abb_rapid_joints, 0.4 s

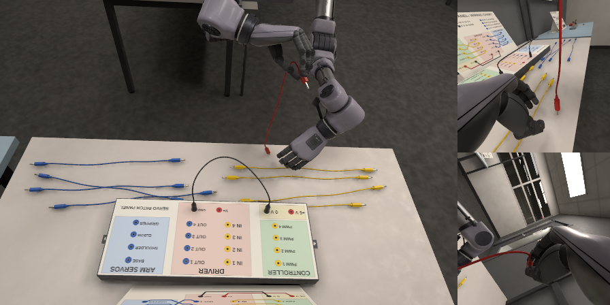R joints 73 -9 66 59 -85 -68, 711 26 398, 51 53 -68, -16 83 53, 4, tips 15 35 124, 21 56 126, 5 53 125, -11 49 121, -29 50 109. L joints 57 -7 47 36 -84 -25, 680 59 58, -27 -33 -91, -75 66 -1, 32, tips 15 -23 124, 23 -70 125, 5 -70 126, -13 -70 121, -33 -71 109. Torso joints 354. Base. Camera 1286 -153 839, -61 3 -79, -1 100 4
T_ROB_R: MoveAbsJ [72.8,-9.3,66.5,59.0,-84.8,-68.1], vmax, fine, tool0;
T_ROB_R: g_MoveTo 4.5;
T_ROB_R: Set_thumb [15.3,34.6,124.4];
T_ROB_R: Set_index [21.2,55.6,125.6];
T_ROB_R: Set_middle [5.0,52.5,124.6];
T_ROB_R: Set_ring [-10.9,48.9,121.4];
T_ROB_R: Set_little [-28.8,50.5,108.8];
T_ROB_L: MoveAbsJ [57.3,-6.9,47.3,35.9,-84.3,-25.0], vmax, fine, tool0;
T_ROB_L: g_MoveTo 32.0;
T_ROB_L: Set_thumb [15.3,-23.2,124.1];
T_ROB_L: Set_index [22.5,-70.1,125.4];
T_ROB_L: Set_middle [5.0,-70.3,125.8];
T_ROB_L: Set_ring [-12.9,-70.3,121.3];
T_ROB_L: Set_little [-33.2,-71.3,109.4];
Set_torso [353.7];
Set_base [0.0,0.0,0.0];

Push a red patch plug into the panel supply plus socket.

T_ROB_R: MoveAbsJ [73.0,-9.3,66.4,59.0,-84.9,-68.0], vmax, fine, tool0;
T_ROB_R: g_MoveTo 0.0;
T_ROB_R: Set_thumb [18.9,51.4,118.6];
T_ROB_R: Set_index [20.2,41.6,120.1];
T_ROB_R: Set_middle [5.0,51.4,124.1];
T_ROB_R: Set_ring [-11.0,48.8,121.4];
T_ROB_R: Set_little [-29.0,50.4,108.8];
T_ROB_L: MoveAbsJ [58.2,-8.0,46.9,32.1,-84.3,-33.0], vmax, fine, tool0;
T_ROB_L: Set_thumb [15.4,-23.0,124.1];
T_ROB_L: Set_index [22.5,-69.8,124.6];
T_ROB_L: Set_middle [5.0,-70.4,125.8];
T_ROB_L: Set_ring [-13.3,-70.4,121.2];
T_ROB_L: Set_little [-33.2,-71.2,109.4];
Set_base [-0.1,-0.2,0.0];
